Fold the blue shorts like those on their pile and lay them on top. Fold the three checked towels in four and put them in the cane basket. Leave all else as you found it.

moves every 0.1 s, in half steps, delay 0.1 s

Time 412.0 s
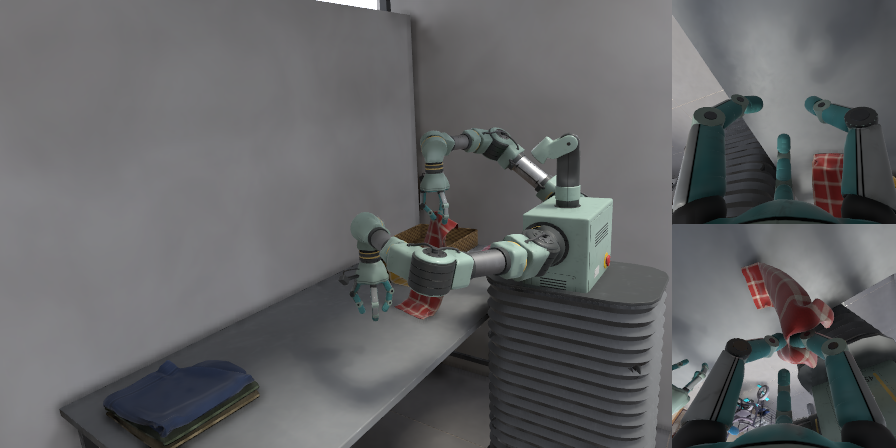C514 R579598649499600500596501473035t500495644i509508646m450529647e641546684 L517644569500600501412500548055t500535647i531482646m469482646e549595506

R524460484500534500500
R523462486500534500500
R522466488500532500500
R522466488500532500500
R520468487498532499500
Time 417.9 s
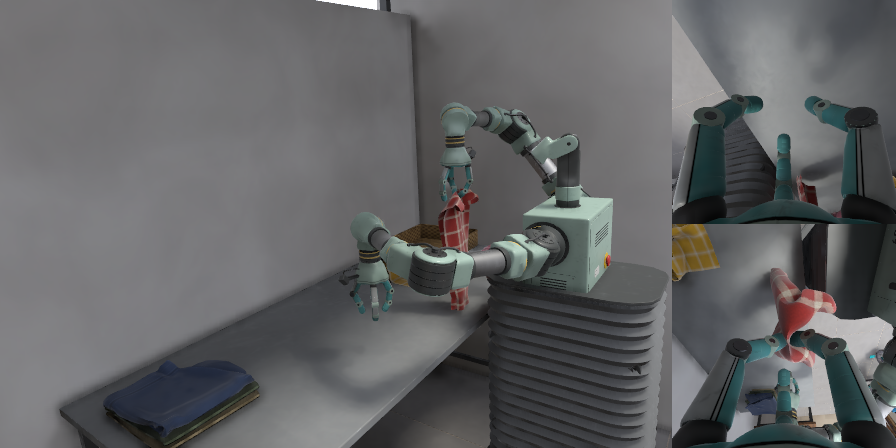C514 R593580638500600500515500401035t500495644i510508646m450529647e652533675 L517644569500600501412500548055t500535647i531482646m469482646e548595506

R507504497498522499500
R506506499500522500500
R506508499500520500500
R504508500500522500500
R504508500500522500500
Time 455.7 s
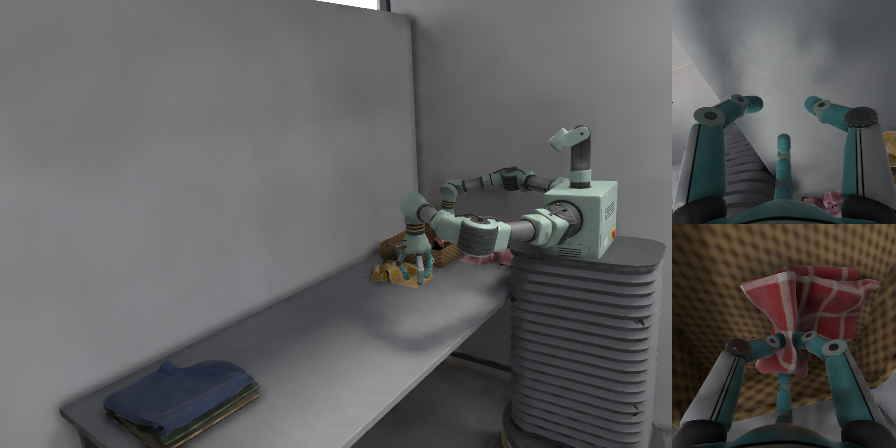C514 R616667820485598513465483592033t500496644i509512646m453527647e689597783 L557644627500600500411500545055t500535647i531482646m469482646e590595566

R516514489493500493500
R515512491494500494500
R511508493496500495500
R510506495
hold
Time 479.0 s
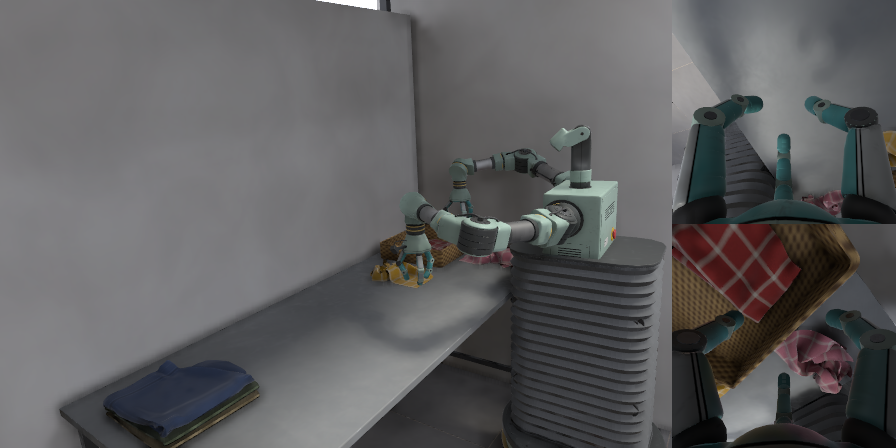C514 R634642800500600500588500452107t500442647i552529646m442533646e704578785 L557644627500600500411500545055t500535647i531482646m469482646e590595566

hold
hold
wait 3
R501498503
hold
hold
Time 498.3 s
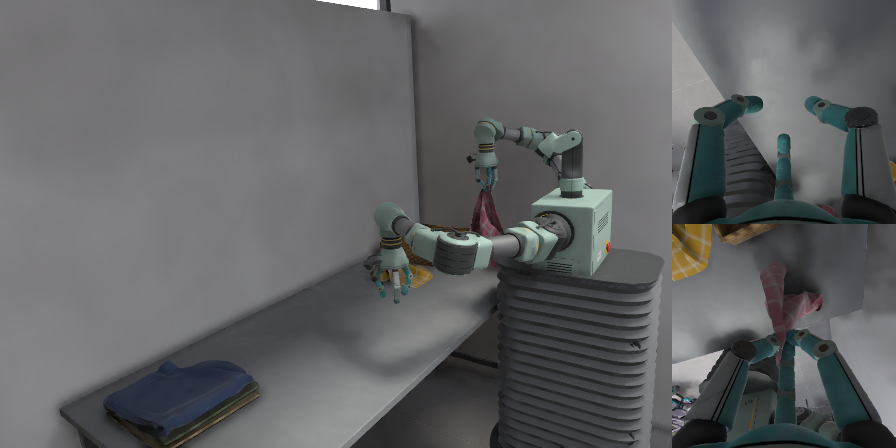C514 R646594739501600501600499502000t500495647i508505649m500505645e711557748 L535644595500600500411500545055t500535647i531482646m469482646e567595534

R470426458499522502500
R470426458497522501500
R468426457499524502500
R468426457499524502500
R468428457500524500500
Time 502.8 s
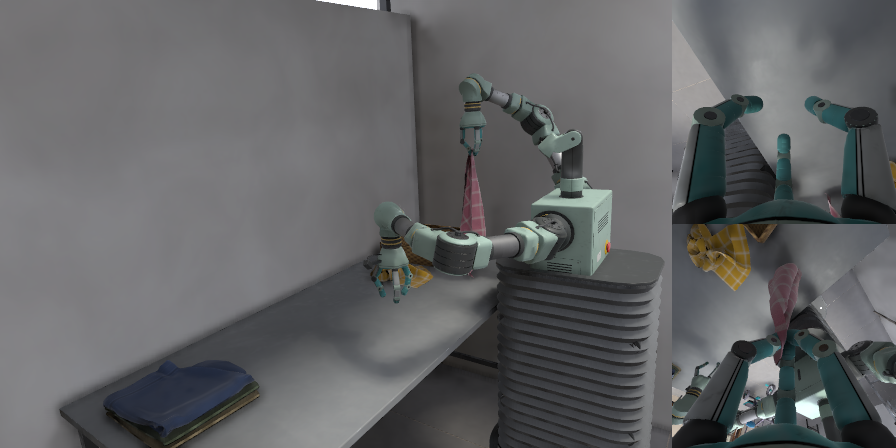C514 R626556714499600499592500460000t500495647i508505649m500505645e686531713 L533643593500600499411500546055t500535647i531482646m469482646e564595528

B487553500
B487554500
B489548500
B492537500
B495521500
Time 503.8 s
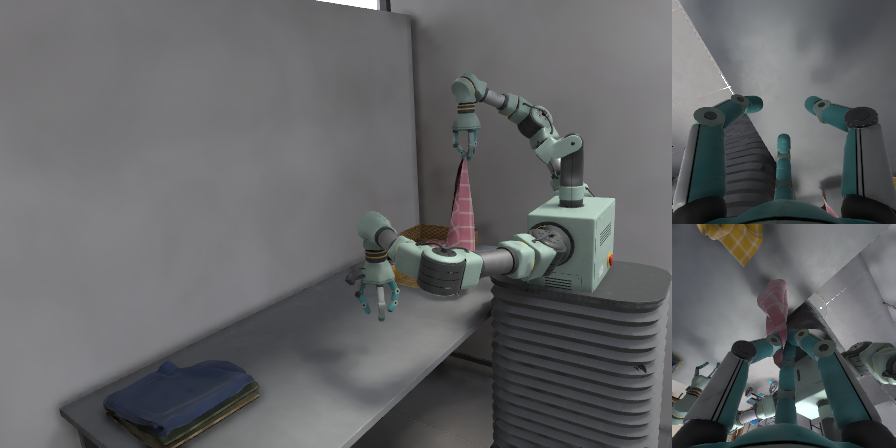C514 R614556687499600499592500460000t500495647i508505649m500505645e675531689 L521643567500600500411500546055t500535647i531482646m469482646e553595504

hold
hold
hold
hold
hold
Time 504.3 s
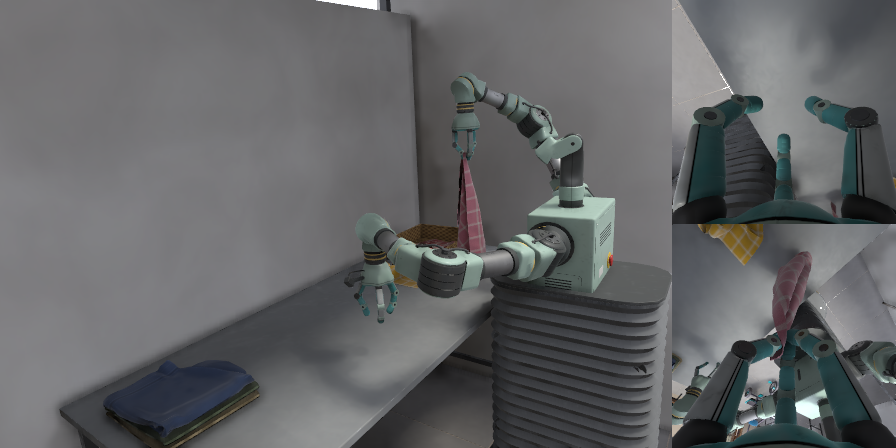C514 R613556685500600499592500460000t500495647i508505649m500505645e675531689 L521644565500600500411500545055t500535647i531482646m469482646e553595504

hold
hold
hold
hold
hold
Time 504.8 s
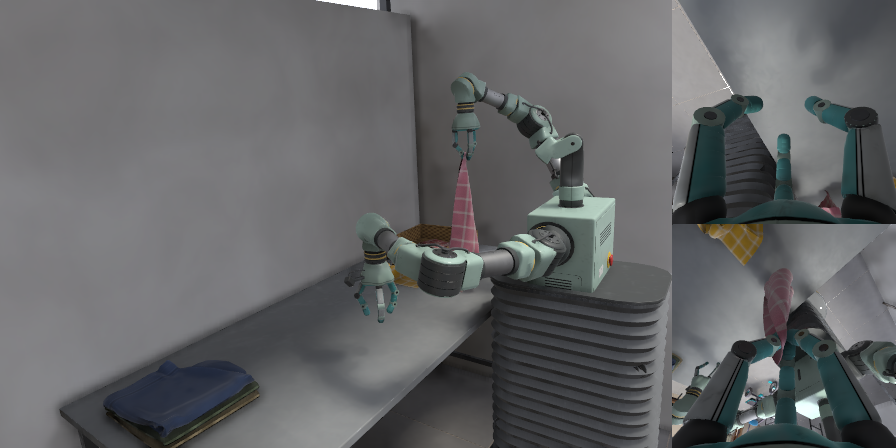C514 R613556685500600499592500460000t500495647i508505649m500505645e675531689 L520644565500600500411500545055t500535647i531482646m469482646e553595504

hold
hold
R504498500
hold
hold
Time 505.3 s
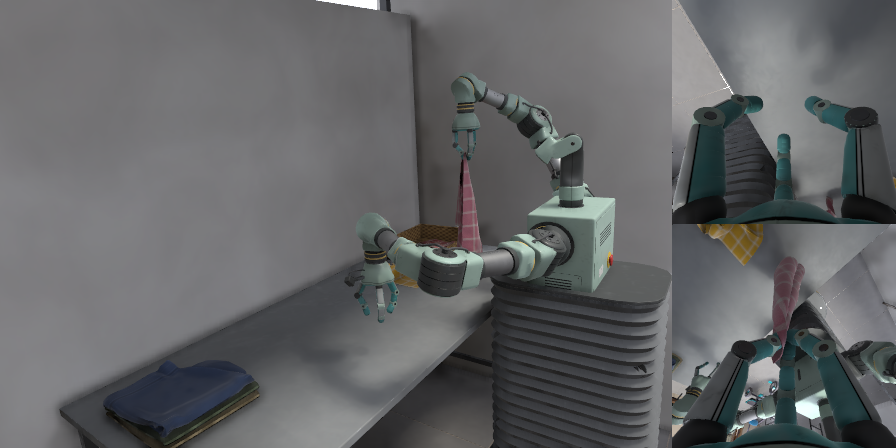C514 R613556685500600499592500460000t500495647i508505649m500505645e675531689 L521644565500600500411500545055t500535647i531482646m469482646e553595504

hold
hold
hold
hold
hold
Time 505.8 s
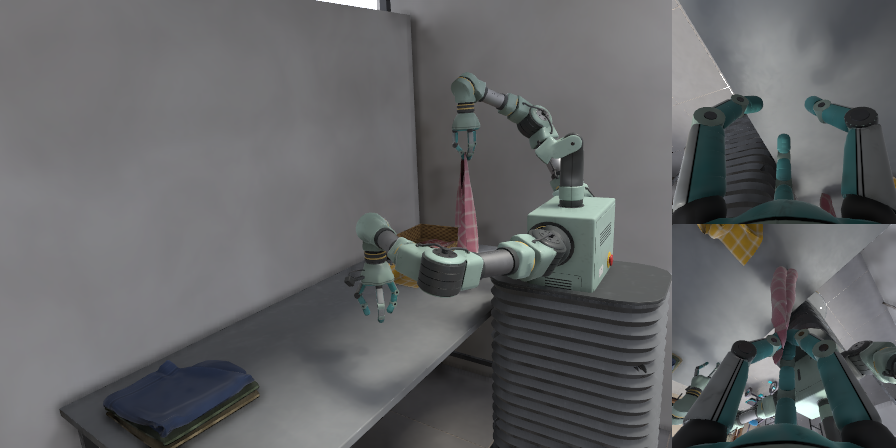C514 R613556685500600499592500460000t500495647i508505649m500505645e675531689 L521644565500600500411500545055t500535647i531482646m469482646e553595504

hold
hold
hold
hold
hold
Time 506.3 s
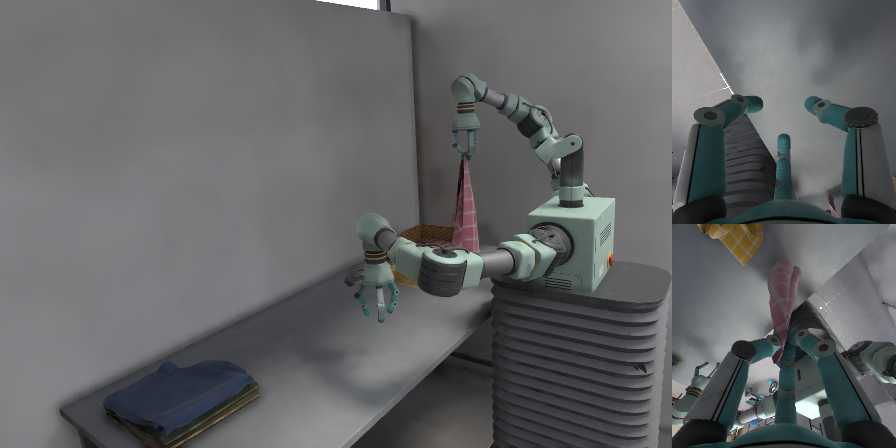C514 R613556685500600499592500460000t500495647i508505649m500505645e675531689 L521644565500600500411500545055t500535647i531482646m469482646e553595504

hold
hold
hold
hold
hold
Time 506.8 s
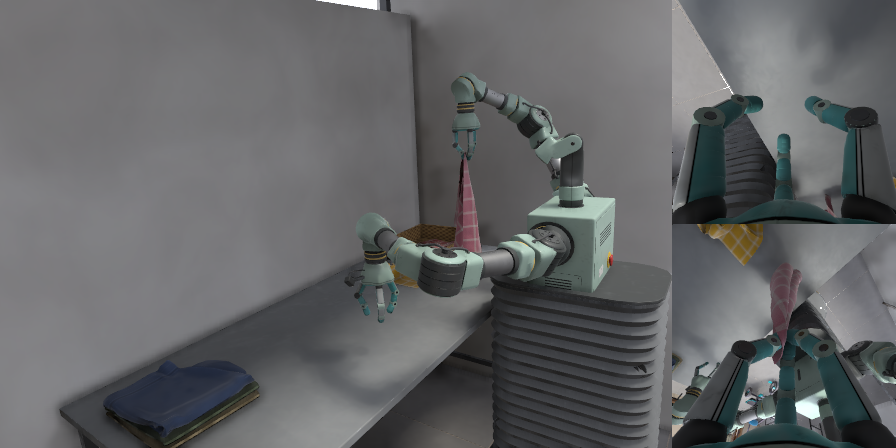C514 R613556685500600499592500460000t500495647i508505649m500505645e675531689 L521644565500600500411500545055t500535647i531482646m469482646e553595504

hold
hold
hold
hold
hold
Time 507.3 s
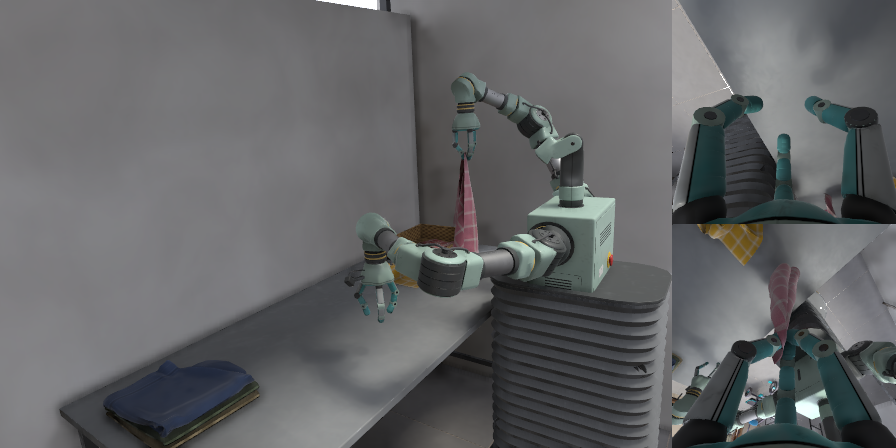C514 R613556685500600499592500460000t500495647i508505649m500505645e675531689 L521644565500600500411500545055t500535647i531482646m469482646e553595504

hold
hold
hold
hold
hold
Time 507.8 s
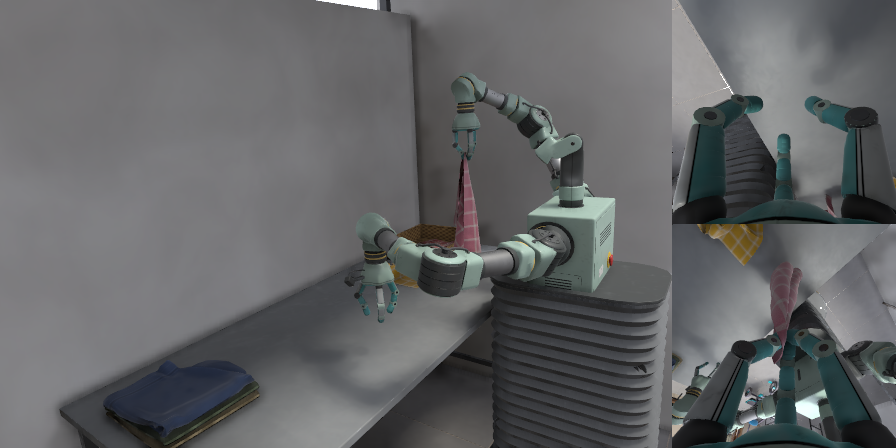C514 R613556685500600499592500460000t500495647i508505649m500505645e675531689 L521644565500600500411500545055t500535647i531482646m469482646e553595504

hold
hold
hold
hold
hold
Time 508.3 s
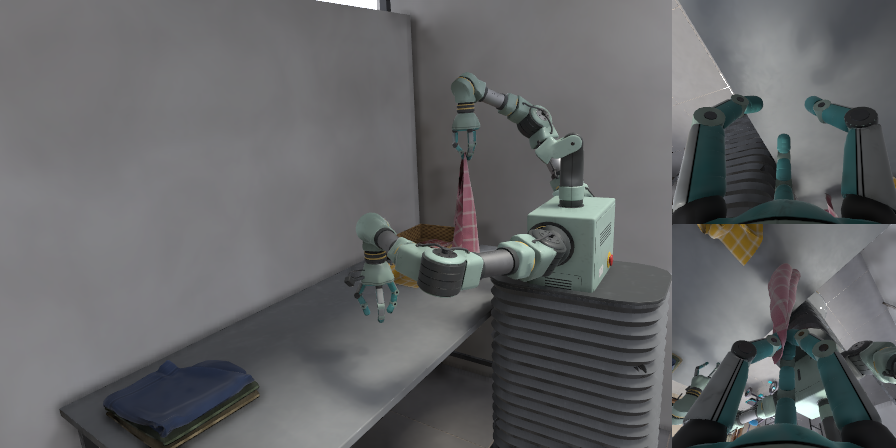C514 R613556685500600499592500460000t500495647i508505649m500505645e675531689 L521644565500600500411500545055t500535647i531482646m469482646e553595504

hold
hold
hold
hold
hold
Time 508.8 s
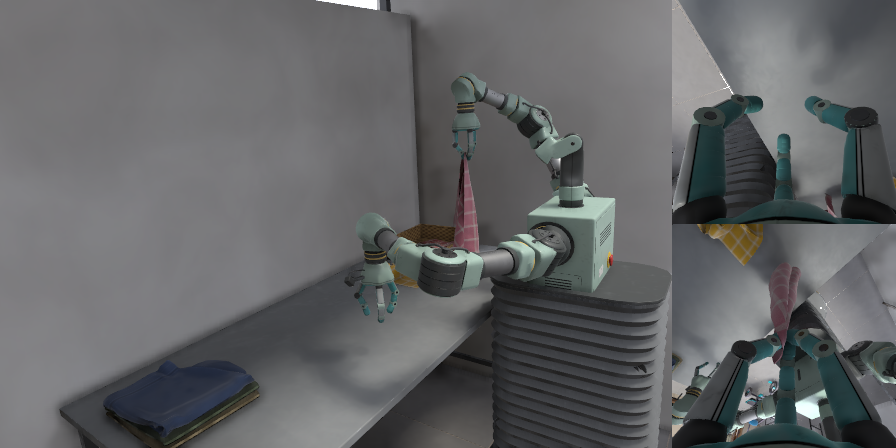C514 R613556685500600499592500460000t500495647i508505649m500505645e675531689 L521644565500600500411500545055t500535647i531482646m469482646e553595504

hold
hold
hold
hold
hold
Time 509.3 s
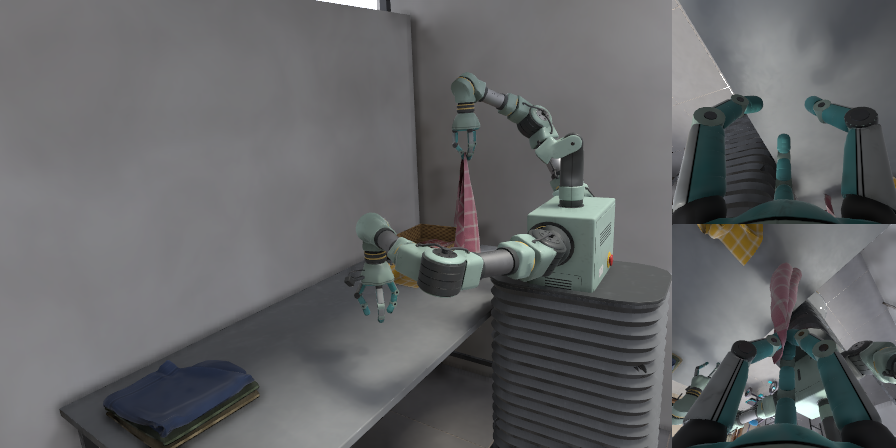C514 R613556685500600499592500460000t500495647i508505649m500505645e675531689 L521644565500600500411500545055t500535647i531482646m469482646e553595504

hold
hold
hold
hold
hold
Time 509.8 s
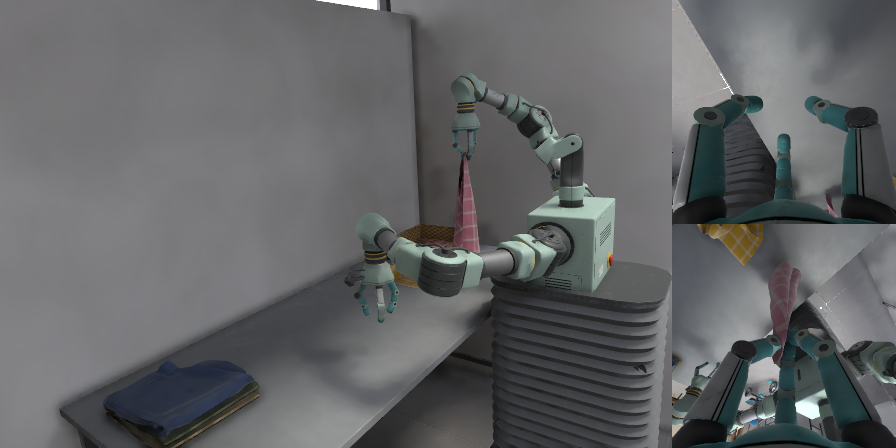C514 R613556685500600499592500460000t500495647i508505649m500505645e675531689 L521644565500600500411500545055t500535647i531482646m469482646e553595504

hold
R503498499500502500500 L505496503t500503500i502499500m498499500
R501498498500504500500 L506494506503500499500t500511500i509494500m491495500
R499496497499508502500 L506494509505502496500t500512500i510494500m490494500
R499496497501510503500 L508494510508502495500
R498496496501512503500 L509494513509502494500
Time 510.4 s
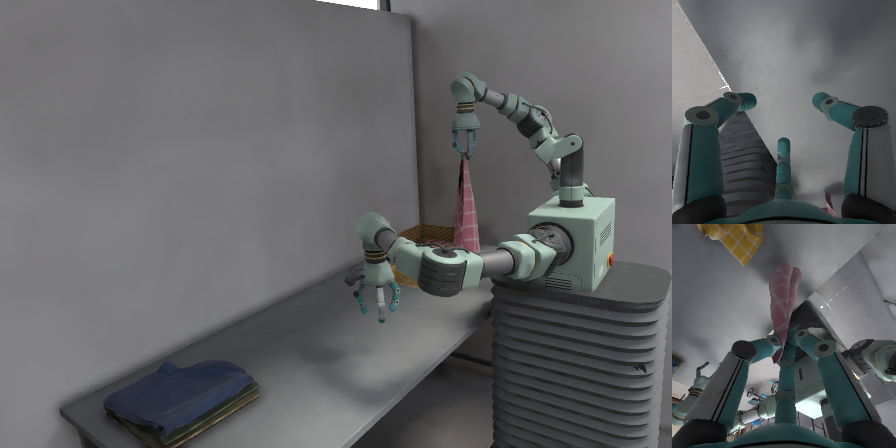C514 R613555685499600499590500457000t500495647i508505649m500505645e675531689 L521643567502600502411500546077t500547647i540477646m460477646e553595504

R498496496501514503500 L512492515511502493500m498499500
R496496495499516502500 L514490518513502491500
R494494494499518502500 L515492521513502491500
R494494491501520503500 L517492525514502490500
R492494490501524503500 L518492528516502489500
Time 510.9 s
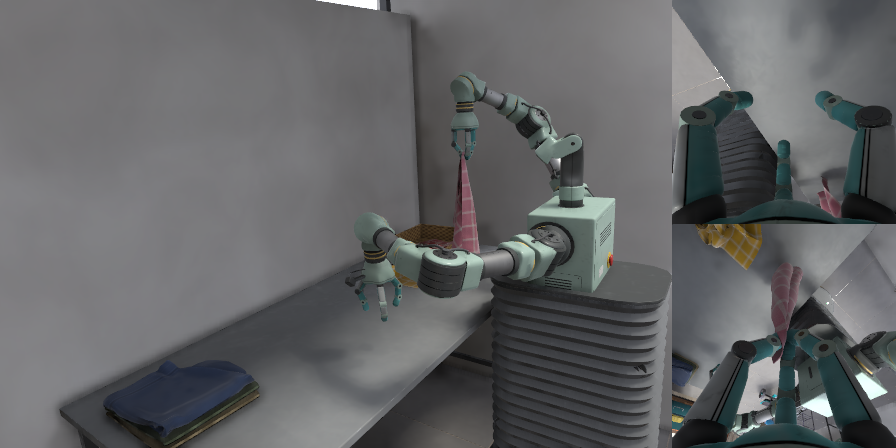C514 R611555684498600499585502447000t500495647i508505649m500505645e674531689 L523642570507599510412502547079t500548647i541476646m459476646e553596504

R492494490501526503500 L519492531517504487500
R491494492501526503500 L520492532518504486500
R491494492501526503500 L524494534518504486500
R491494492500526504500 L524494536520504487500
R491494492500526504500e489498491 L524496536519502488500
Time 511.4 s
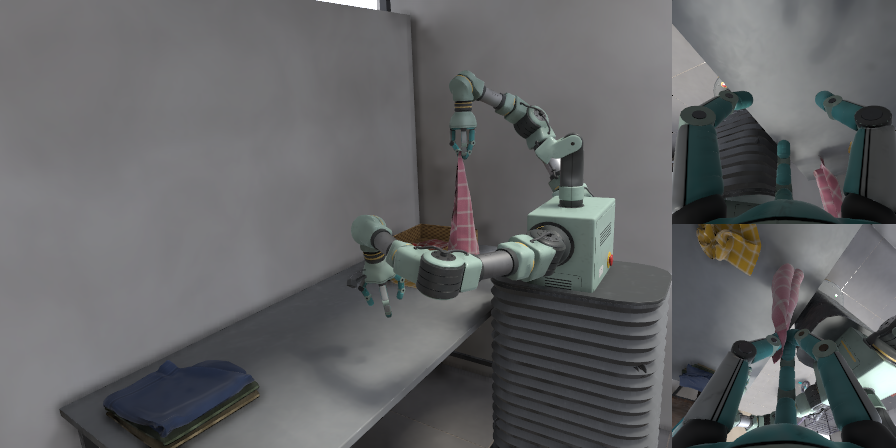C514 R608554682496600501574503433000t500495647i508505649m500505644e671531688 L527642577517596522413504550080t500548647i541476646m459476646e553597504

R492494490500526504500e490496489 L524496536519502488500
R492494490501526503500 L524496536520502487500
R492494490501528503500 L526496538520504487500
R491494492501528503500 L525496539520504487500
R490494494500528504500 L525498539518504486500
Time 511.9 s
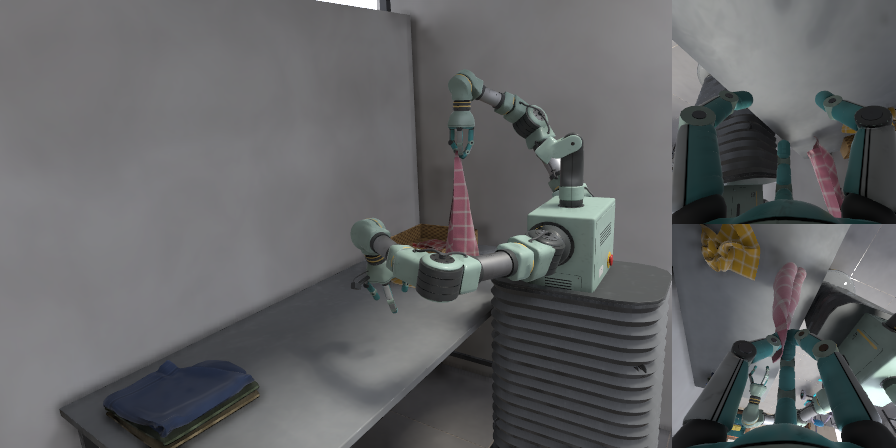C514 R606553680494600502561505421000t500495647i508505649m500505644e670530686 L532641585526590534415505552080t500548647i541476646m459476646e552599505

R493494493500526504500 L527496540518504486500
R493494493500526504500 L527498540518504486500
R494494491500526504500 L528498541519502488500
R491494492500526504500 L528498541519502488500
R491494492498526503500 L530498542519502488500
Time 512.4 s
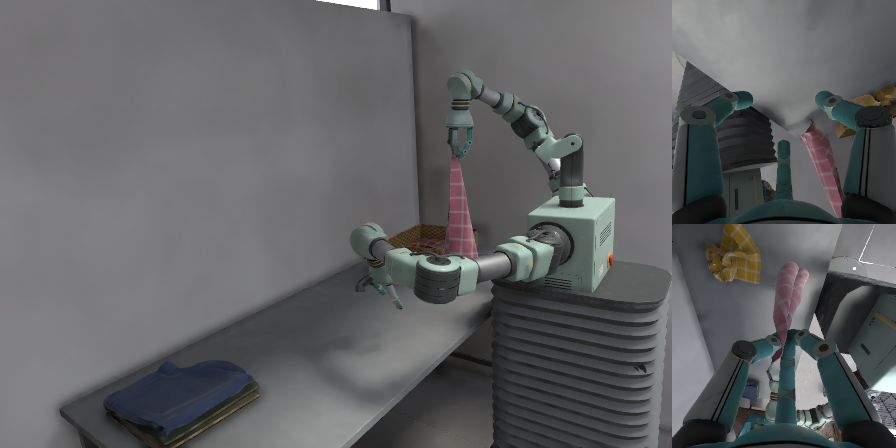C514 R603552679492600503545506411000t500495647i508505649m500505644e668531685 L537641594535583544417506555080t500548647i541476646m459476646e551600506

R491494492498526503500 L531500545519502488500
R493494493498526503500 L531502545519502488500
R493494493498526503500 L532504546521502489500
R493496493497528505500 L532504546521502489500
R494496491498528503500 L534506547521502489500
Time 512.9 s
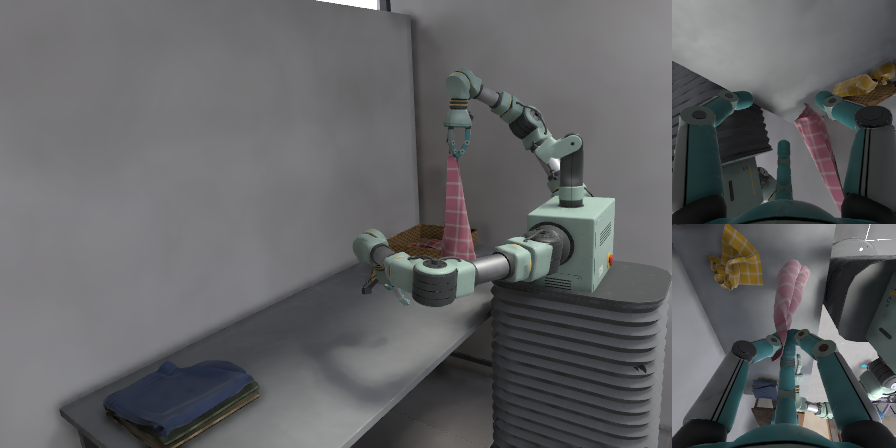C514 R601551677490599503528506404000t500495647i508505649m500505644e666531684 L543642603542573554418505557080t500548647i541476646m459476646e550603508

R492496490500526504500 L533508549519502488500e489512517
R491494492500526504500 L535510550519502488500e487512520
R491494492499526506500 L534512552519502488500e486512522
R492494495497526505500 L535512553519502488500
R494496494497526505500 L537512554521502489500
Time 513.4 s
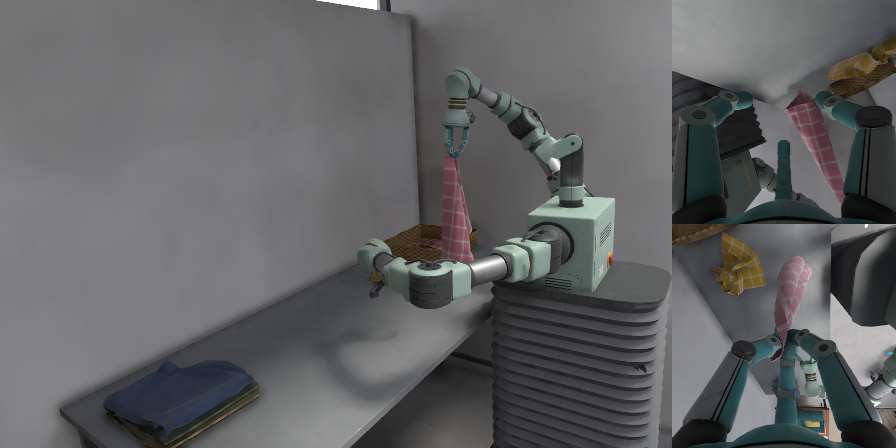C514 R598551676487599504510505401000t500495647i508505649m500505644e664531683 L550644613548561562419504559080t500548647i541476646m459476646e548606511

R494496494497526505500 L539512555521504489500
R493496493498526503500 L537512554520502491500
R493494493498526503500 L535514553518502490500
R493494493498524503500 L535514550515502491500
R494496494498522503500 L532514546515502491500
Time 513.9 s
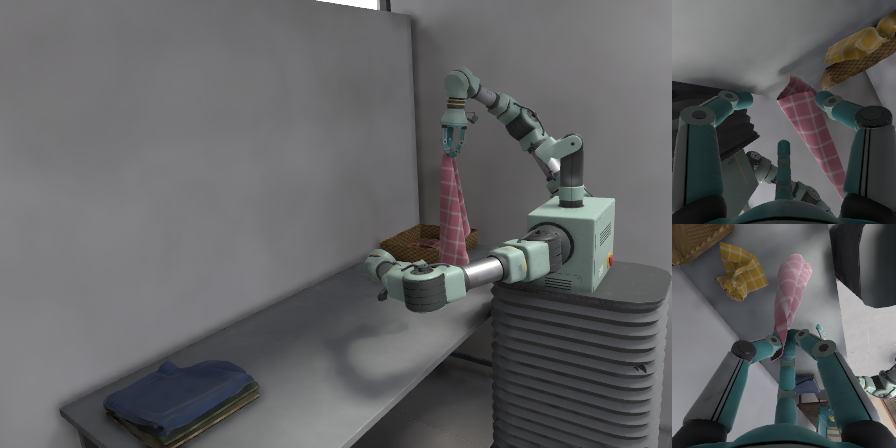C514 R596550674486599505492503400000t500495647i508505649m500505644e662531682 L557647624554549568421502561080t500548647i541476646m459476646e545611517

R496496495498518503500 L530510542514502492500
R498496496498516503500 L527510536514500492500
R498496496498514503500 L525508532511500493500
R499496497499514502500 L521506527510500495500
R499498497499510502500 L518504523
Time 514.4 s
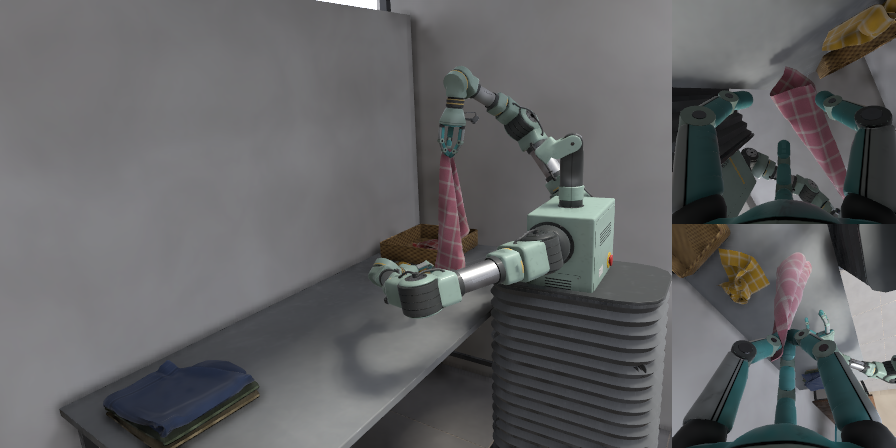C514 R595550674484599505480502402000t500495647i508505649m500505644e661531681 L562649632557540572421501562080t500548647i541476646m459476646e543616521

R501498498499508502500 L514502518506502499500
L510502511
L506500506503500499500
hold
hold
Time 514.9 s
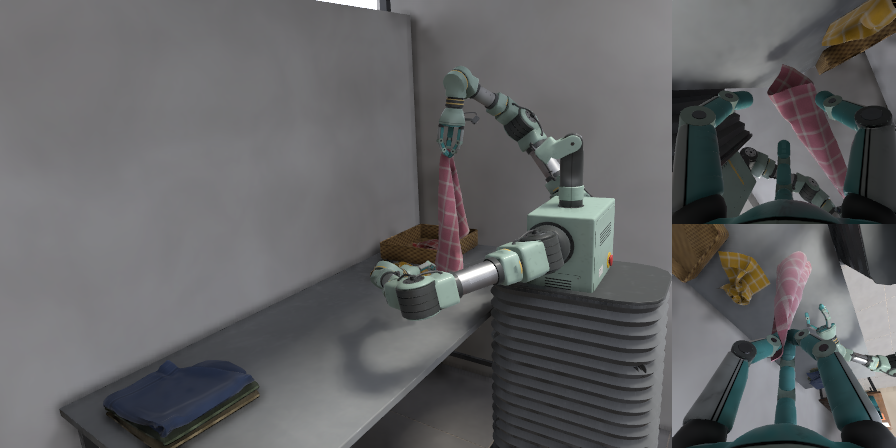C514 R594550673484599505477501403000t500495647i508505649m500505644e661532681 L563650634558537573422500562080t500548647i541476646m459476646e543617523

hold
hold
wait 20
R504498500502500501500
R503496499502498501500
R503496499502494501500
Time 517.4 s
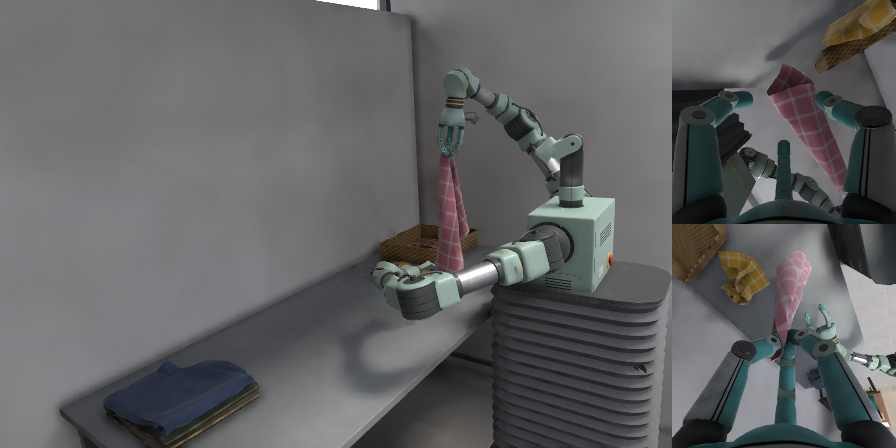C514 R594550673484598506477502403000t500495647i508505649m500505644e661532681 L563650634557537573422500562080t500548647i541476646m459476646e543617523

R503494499502490501500
R503496499502488501500
R506494499502486501500
R504494498502484504500
R506494499502480504500
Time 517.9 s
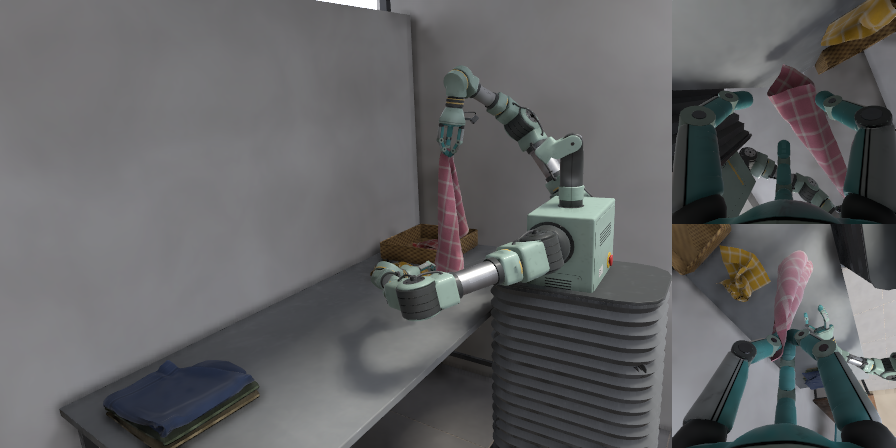C514 R594549673483598505484503401000t500495647i508505649m500505644e661531681 L563650634557537573422500562080t500548647i541476646m459476646e543617523

R503494499502478504500
R503494499503476502500
R503492499505476503500
R503492499505474503500
R504490498504472505500
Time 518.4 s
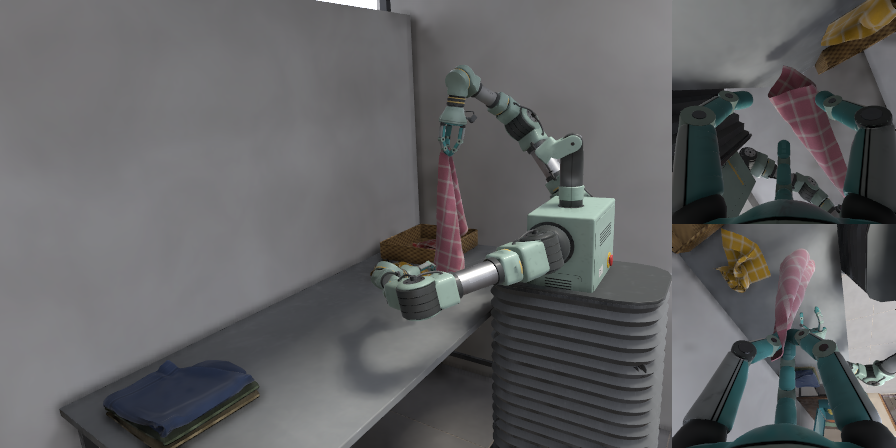C514 R594548673480598505500505400000t500495647i509504649m501505644e662531681 L563650634557537573422500562080t500548647i541476646m459476646e543617523

R504492498504472505500
R504492498504472505500
R501492498505472503500
R501492498503472502500
R501492498503474502500m531476463
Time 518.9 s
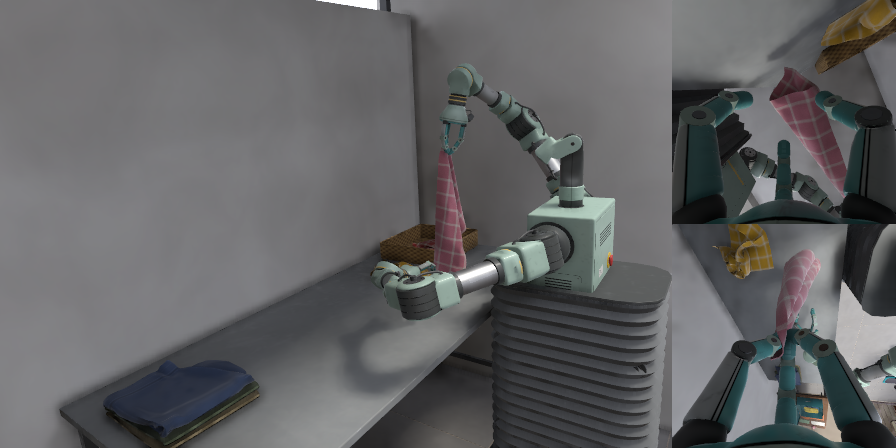C514 R593547672476597503519508402000t500495647i509504649m501505644e663531682 L563650634557537573422500562080t500548647i541476646m459476646e543617523

R502492497502474504500
R504490498504472505500
R504490498504472505500
R503492499504472505500
R503492499504474505500
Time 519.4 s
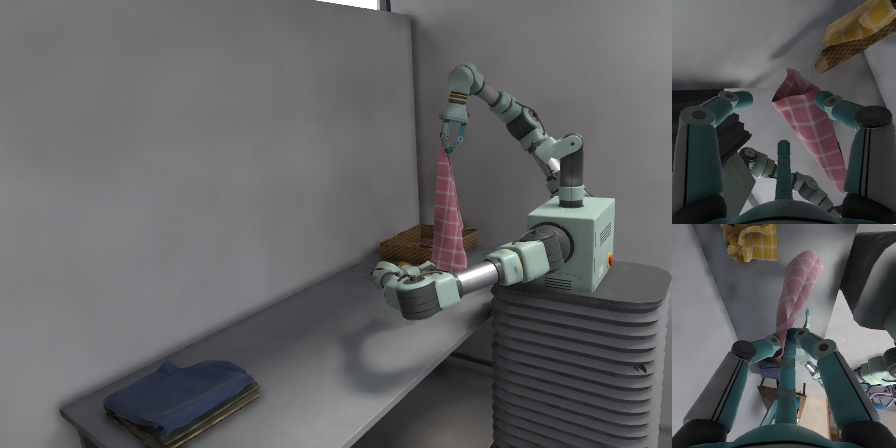C514 R593546672474597501537511408000t500495647i509504649m502505644e664531682 L563650634557537573422500562080t500548647i541476646m459476646e543617523

R503492499504472505500
R504492498505472503500
R504490498507472504500
R502490497506474506500
R501490498506474506500
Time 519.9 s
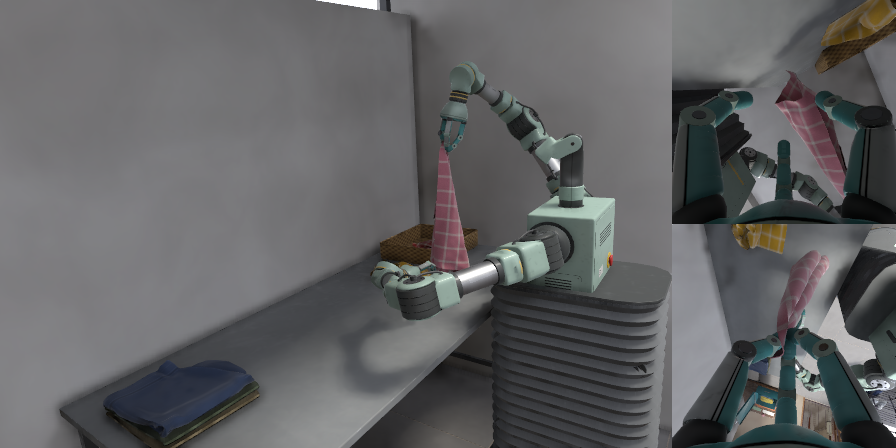C514 R593544671471596499554515417000t500495647i509504649m502505644e664531683 L563650634557537573422500562080t500548647i541476646m459476646e543617523

R503492499504474505500
R504494498504472505500
R504492498504472505500
R502492497506472506500
R501492498506474506500
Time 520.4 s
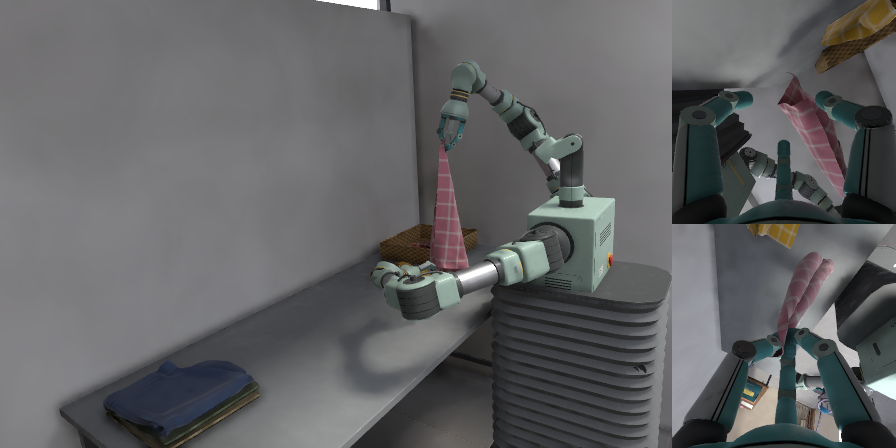C514 R592543671468595496568520429000t500495647i509504649m502505644e665531684 L563650634557537573422500562080t500548647i541476646m459476646e543617523

R501492498506474506500
R503492499504474505500
R504490498505472503500
R504492498507472504500
R502492497507474504500
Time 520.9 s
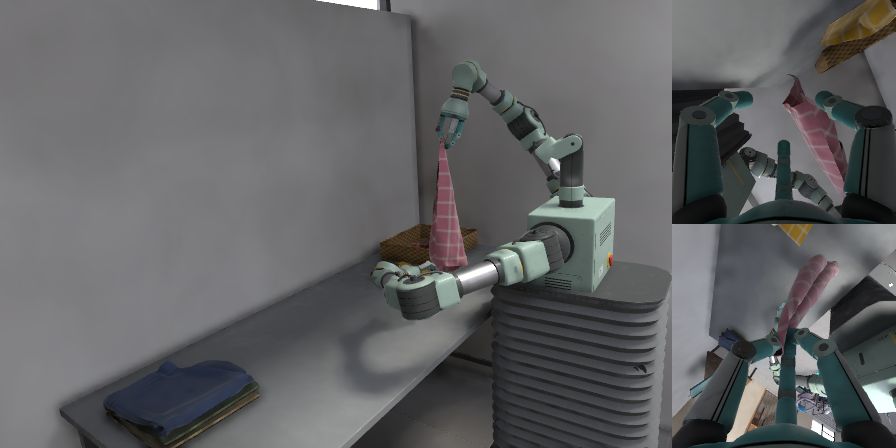C514 R592542671466594494579525444000t500495647i509503649m502505644e665531684 L563650634557537573422500562080t500548647i541476646m459476646e543617523

R502492497506476506500
R501492498504478505500
R503492499502480504500
R503494499502484504500
R503496499502486504500
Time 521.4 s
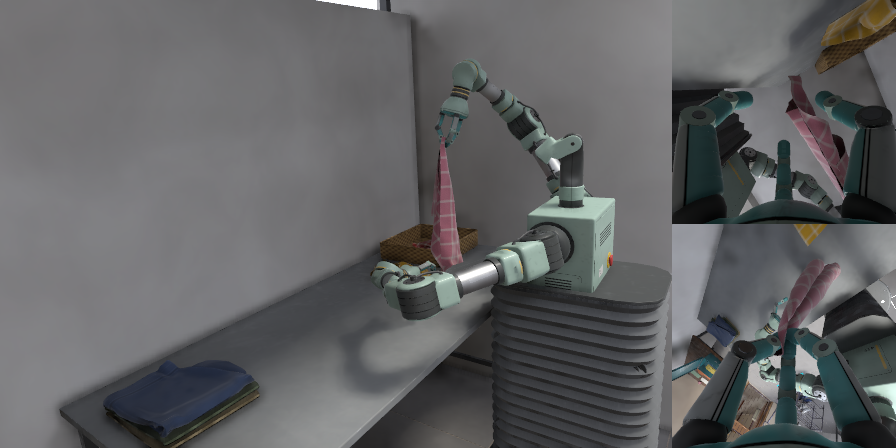C514 R591540670465593491586529458000t500495647i509503649m502505644e665532684 L563650634557537573422500562080t500548647i541476646m459476646e543617523

R503496499502488504500
R503496499503490502500
R504496500502492501500
hold
hold
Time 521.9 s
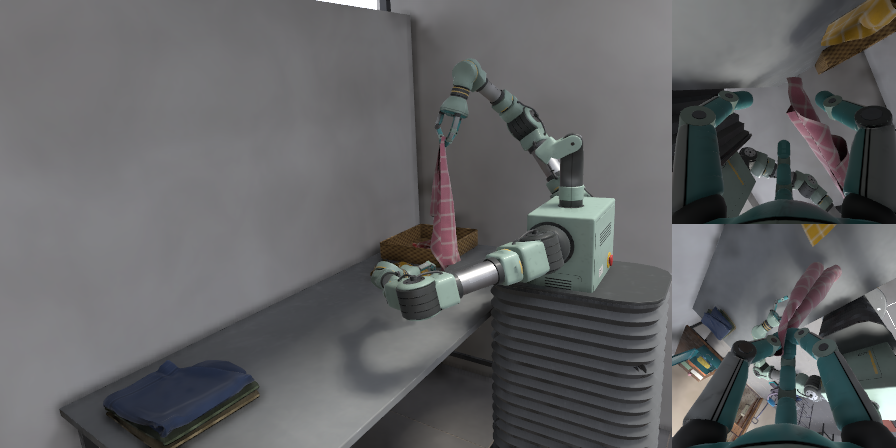C514 R591540670464593490589531466000t500495647i509503649m502505644e665532684 L563650634557537573422500562080t500548647i541476646m459476646e543617523

R504498500
hold
hold
hold
hold
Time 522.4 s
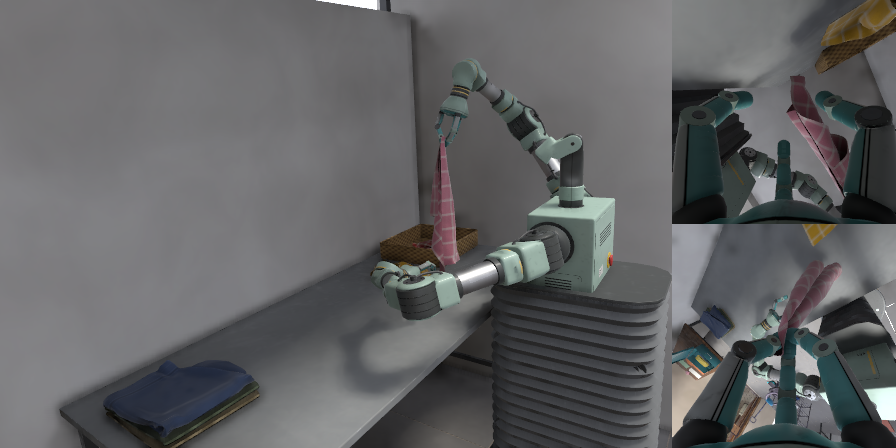C514 R591540670464593490589531466000t500495647i509503649m502505644e665532684 L563650634557537573422500562080t500548647i541476646m459476646e543617523

hold
hold
hold
hold
hold
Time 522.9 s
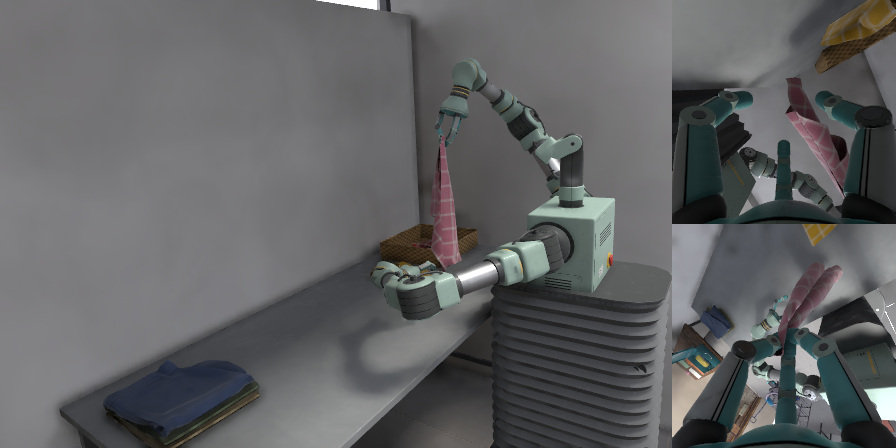C514 R591540670464593490589531466000t500495647i509503649m502505644e665532684 L563650634557537573422500562080t500548647i541476646m459476646e543617523

hold
hold
hold
hold
hold
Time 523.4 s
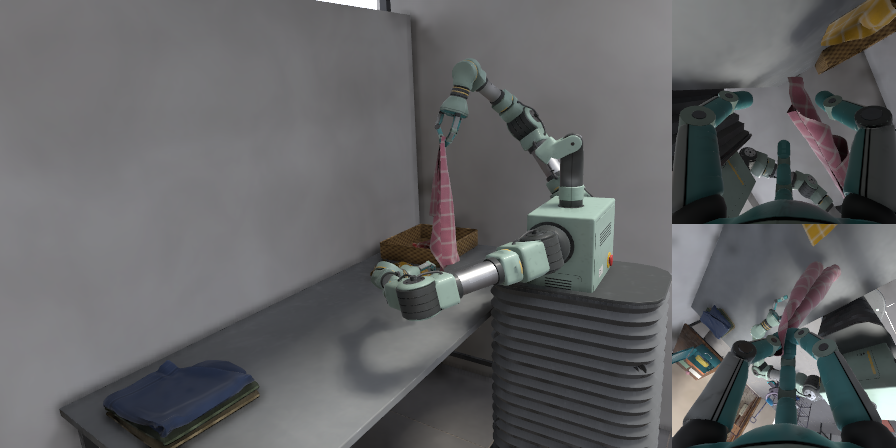C514 R591540670464593490589531466000t500495647i509503649m502505644e665532684 L563650634557537573422500562080t500548647i541476646m459476646e543617523

hold
hold
hold
L504496500t500496500i497502500m503502500
L509496501502500501500t500489500i491505500m509506500
R504496500 L511496502503498502500t500491498i489507498m511507498
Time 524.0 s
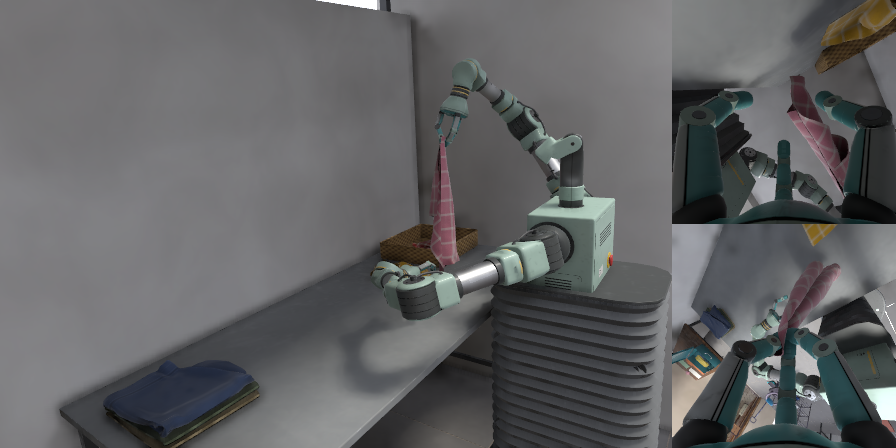C514 R591540670464593490589531466000t500495647i509503649m502505644e665532684 L563650634557537573422500562076t500546647i540477646m460477646e543617523

L515498502505496503500t500498500i498501500m502501500
L517498503506496506500t500497500i498501500m503501500
R503494499 L518498504507496507500t500484496i483510495m517510495
L520498506509494508500t500498500i498501501m502501501
R504494500 L522498509512494507500t500503501
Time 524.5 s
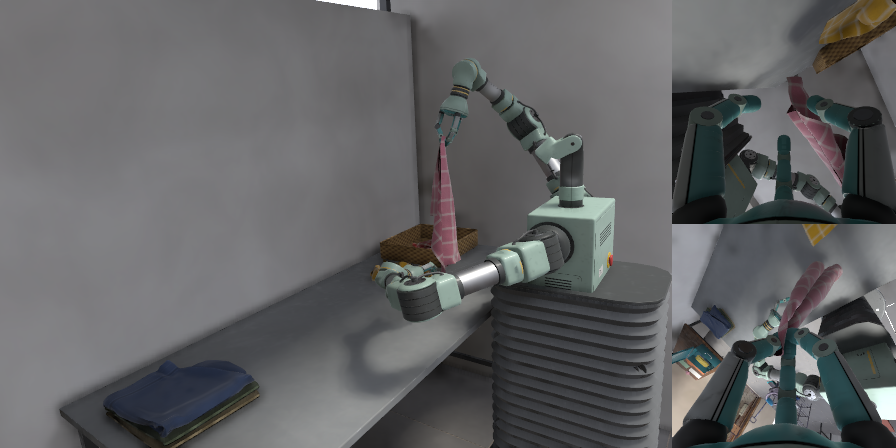C514 R591539670464593490589531466000t500495647i509503649m502505644e664531683 L566650635555536575420495560043t500530644i525486644m475486644e544618522

R504494500 L524500510512492507500
L526500514511492509500
R504494500 L526500514511492509500
R504494500 L528500515513492510500
R504494500 L527500517514492508500
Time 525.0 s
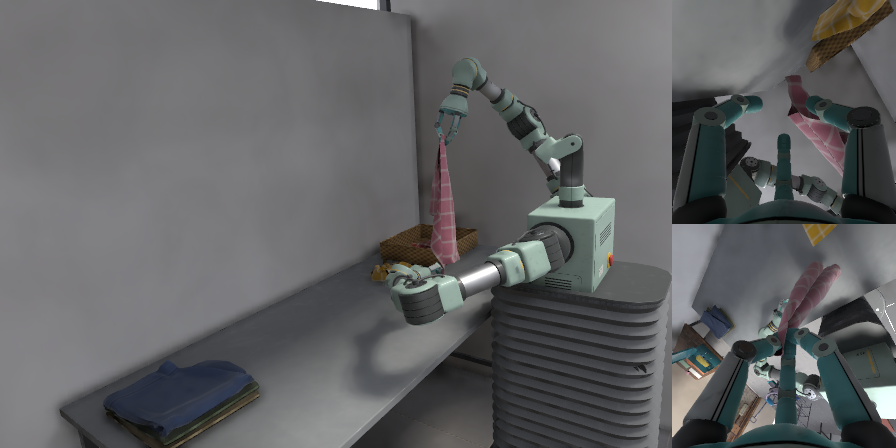C514 R591539670464593490589531466000t500495647i509503649m502505644e664531683 L570650638549533581418486555057t500537647i531482647m469482647e544620521

R504494500 L526500519513492510500
R506494499 L527500521513492510500
R506494499 L527500521513492510500
R506494499 L526500523514492508500
R503494499 L526500523514492508500
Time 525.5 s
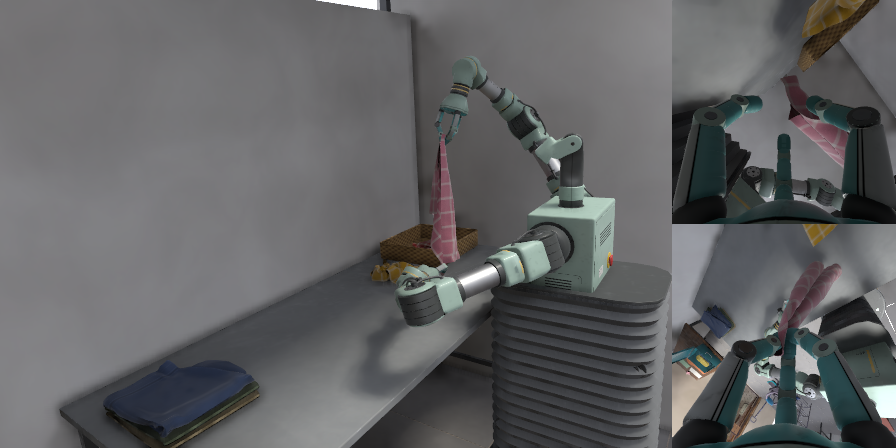C514 R591538670464593490589531466000t500495647i509503649m502505644e664531682 L574651642542529586416475549057t500537647i531482647m469482647e544621522

R503494499 L526500523513492510500
R503494499 L527500524513492510500
R504494500 L526500526513492510500
R504494500 L528500527514492508500
R504494500 L527500529513492510500
